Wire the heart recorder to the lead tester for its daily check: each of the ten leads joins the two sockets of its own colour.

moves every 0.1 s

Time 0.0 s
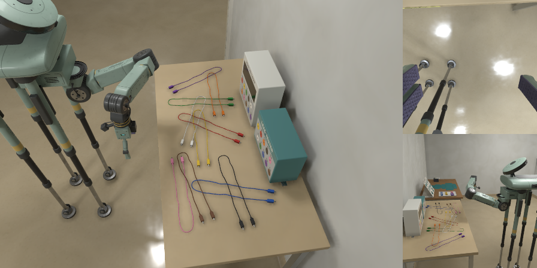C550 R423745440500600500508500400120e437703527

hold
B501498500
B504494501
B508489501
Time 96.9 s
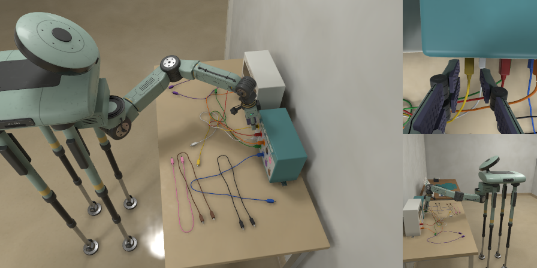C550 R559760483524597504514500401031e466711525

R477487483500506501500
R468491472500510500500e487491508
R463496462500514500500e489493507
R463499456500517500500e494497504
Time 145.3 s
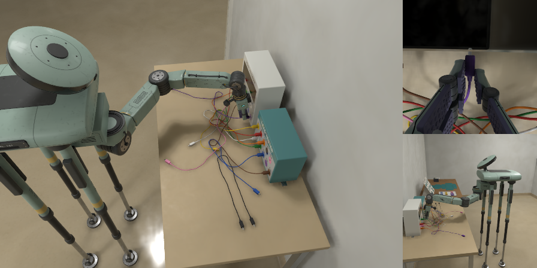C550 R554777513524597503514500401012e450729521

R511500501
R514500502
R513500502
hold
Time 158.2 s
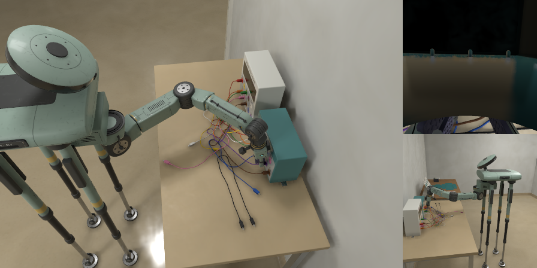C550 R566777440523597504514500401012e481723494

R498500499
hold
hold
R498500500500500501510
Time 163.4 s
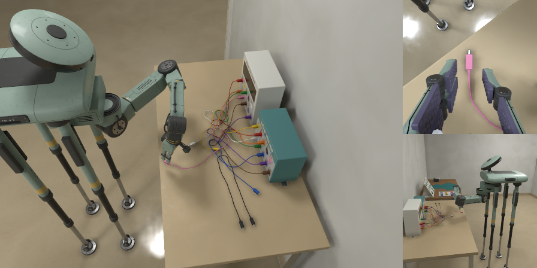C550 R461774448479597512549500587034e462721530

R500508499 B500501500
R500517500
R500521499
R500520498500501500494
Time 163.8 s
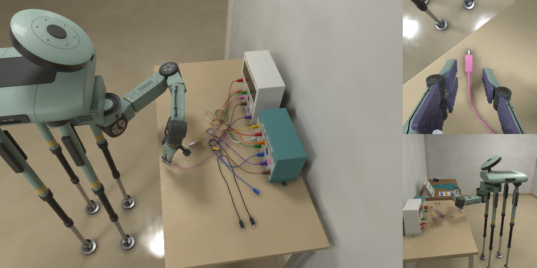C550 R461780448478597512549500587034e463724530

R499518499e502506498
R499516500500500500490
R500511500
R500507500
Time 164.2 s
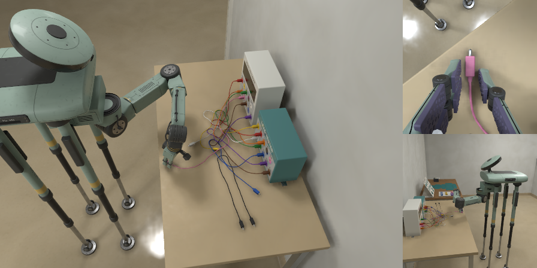C550 R461786448478597512549500587023e463727530

hold
hold
R500501500500500499477
hold
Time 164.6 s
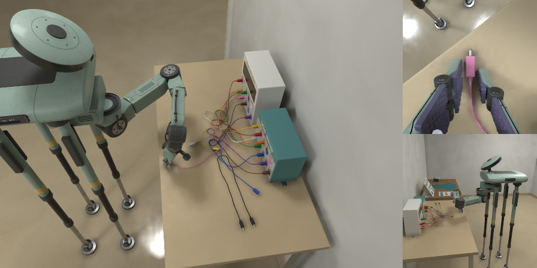C550 R461787447479597512549500587017e463728530

hold
hold
hold
hold
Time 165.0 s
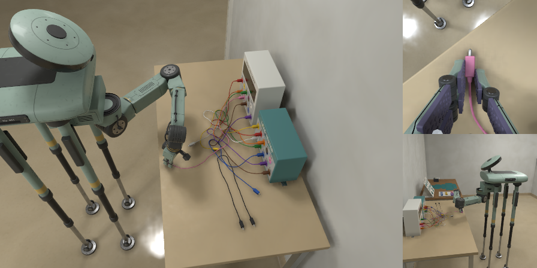C550 R461787448479597512549500587012e463728530

hold
hold
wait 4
R499500500
hold
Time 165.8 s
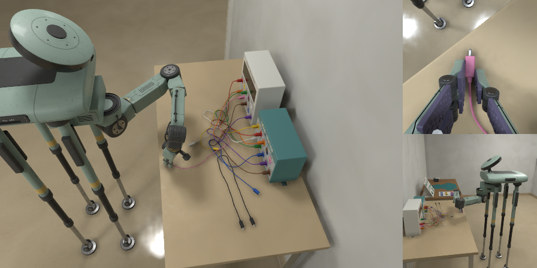C550 R461787448479597512549500587012e463728530

hold
hold
R501491500
R504481499500499501500
R513473497500493500500e500484497
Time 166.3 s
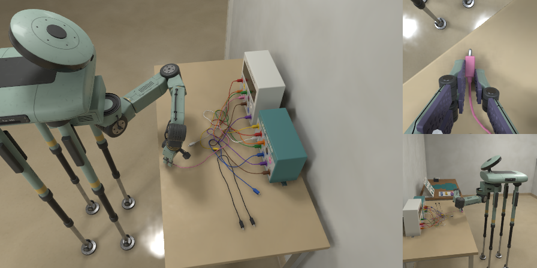C550 R461783448479597512548500588012e463726530

R522470495500484500500e499482498
R528473495500470500500e495481500
R531479495500459500500e492483503
R531484495500456500500e491484504
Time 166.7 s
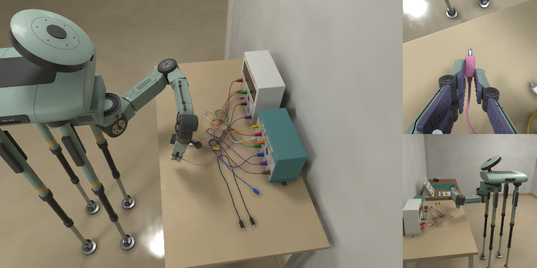C550 R472772445476597503511500599012e461719530

R531486495500454500500e490484505
R529489495500454499500e489484505
R529490495500453499500e488482504
R529490495500452499500e488482503
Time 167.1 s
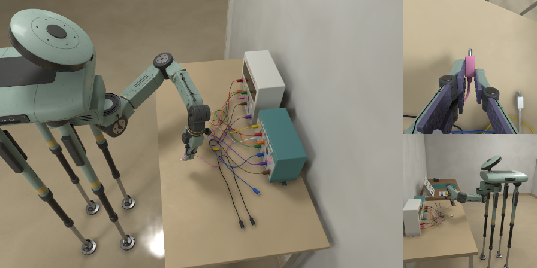C550 R485767443480597487446500584012e457711532

R528491495500453500500e489482502
R528492495500454500500e495493502
R530493495500452499500e497495501
R530494494500452499500e501499499
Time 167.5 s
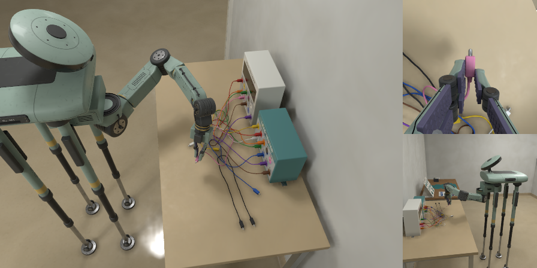C550 R497763441493597477404500530012e455707532

R529494495500454500500e504499496
R530494494500453500500e508501494
R531495494500453500500e511501491
R531496493500454499500e514500487
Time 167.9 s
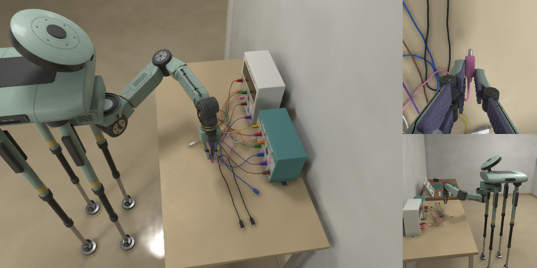C550 R510761438508597478407500462012e458707529

R532496493500454499500e518502483
R535496493500453499500e519496478
R536497493500454500500e522500475
R539498493500455500500e523497470
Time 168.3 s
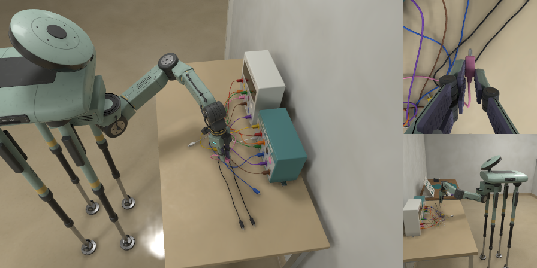C550 R525759435520597488451500413012e466706520

R542499493500456499500e526502466
R547501494501459499500e527507463
R549504495500465499500
R549506497500479499500
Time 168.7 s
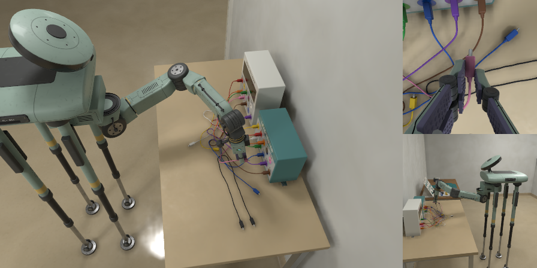C550 R544760433523597502508500400012e477709504

R544507499500493499500
R533507501
R523506502e506504488
R511502501
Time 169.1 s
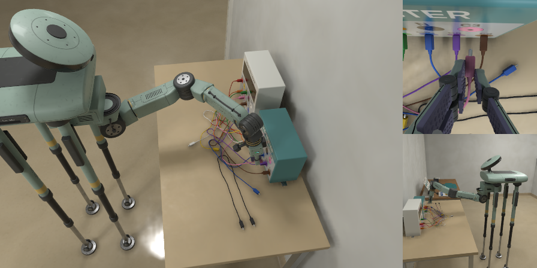C550 R559762433523597503514500401012e482712495

hold
R500500500500500500500
hold
R501500500
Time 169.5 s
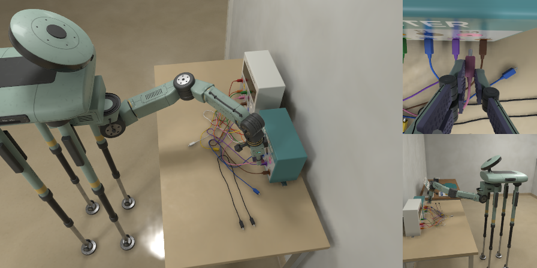C550 R560762433524597503514500401012e482712495

R505500501
R509500502
R511500502
R509500501
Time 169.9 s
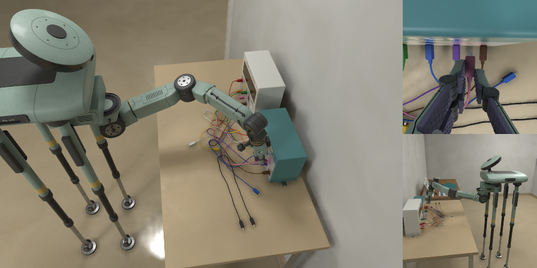C550 R563762433523597503514500401012e483713493

R508500501
R508500501
R511500501
R514500501
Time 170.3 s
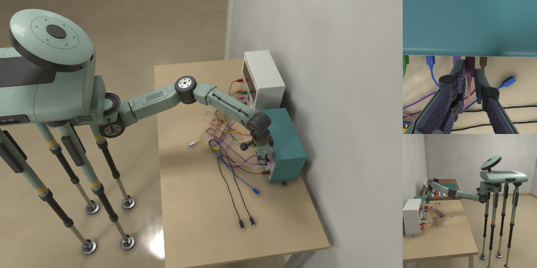C550 R565762434522598504514500401012e484714490

R514501501
R511501501
hold
hold
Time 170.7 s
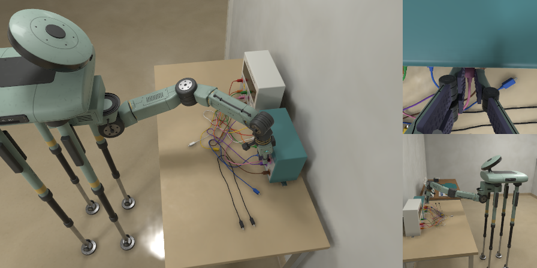C550 R566762434521598504514501401012e485714488

R504501500
R499501500
R498501500
R498500499
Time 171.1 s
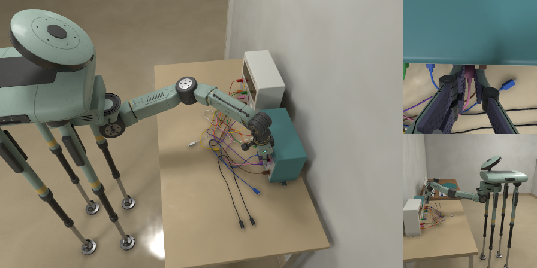C550 R566762434524597503514500401012e484714491

hold
hold
R499500499500500500510
R498500499500500500509
Re499496500
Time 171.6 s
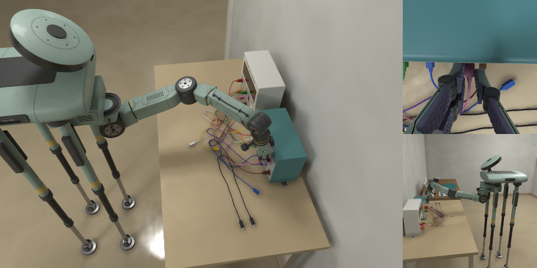C550 R566762433524597503514500401016e484714491

hold
hold
hold
R499496500500500500513
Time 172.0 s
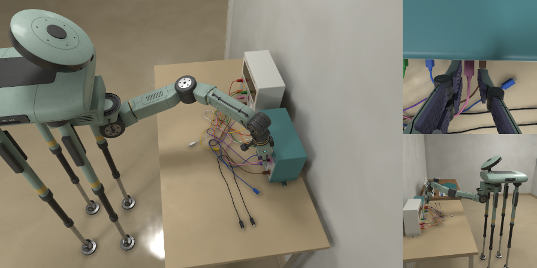C550 R566762433524597503514500401021e484713491

R496490499
R489487492500505500500
R478489481500514500500
R474496470500523500500
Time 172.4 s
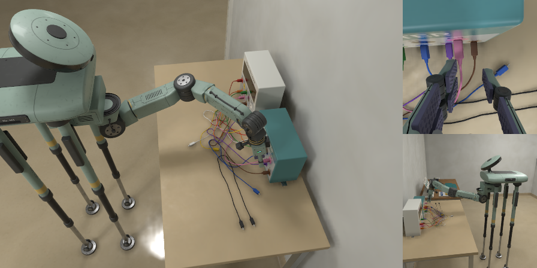C550 R559758428524597500500500400034e483711492

R477503461500529500500e502502497
R483510455500533501500e505507489
R486513452500535501500e508511482
R490515452500535500500e510514477
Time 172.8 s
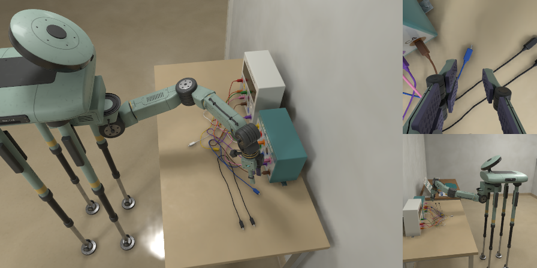C550 R552762409521597489454500411034e485714488

R493516454500534500500e510516474
R495518453499534500500e509518472
R496521454499533500500e508519469
R497522458500531500500e506517467
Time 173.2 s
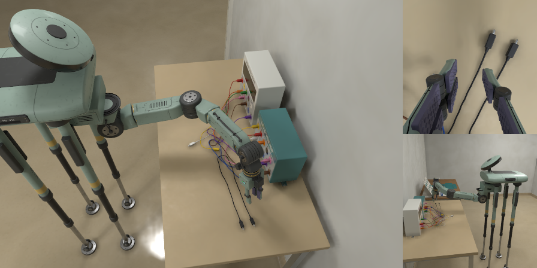C550 R550770390513597480417500444034e489721476

R498520464500528500500
R499517473499521499500
R498514482499513499500
R499510491500507499500
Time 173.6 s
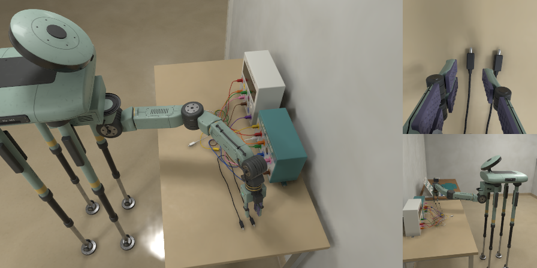C550 R549777379508597477405500468034e490727465

hold
R500501499
hold
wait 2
R500509500
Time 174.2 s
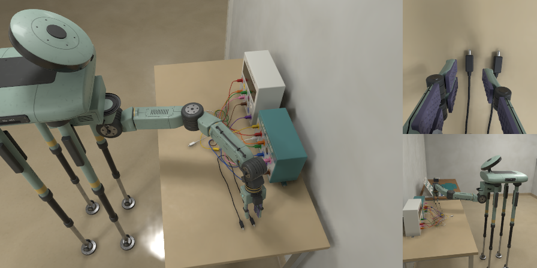C550 R549777379508597477405500469034e490728464

R500518500500501500494
R500521500
R500517500499500500489
R500511500
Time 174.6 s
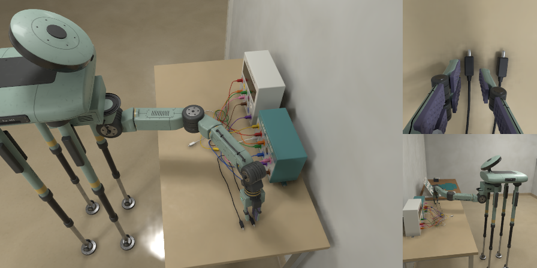C550 R549785379508597477405500470022e490732465

R500507500500500500500
R500504500e500497499
Re500497500
hold
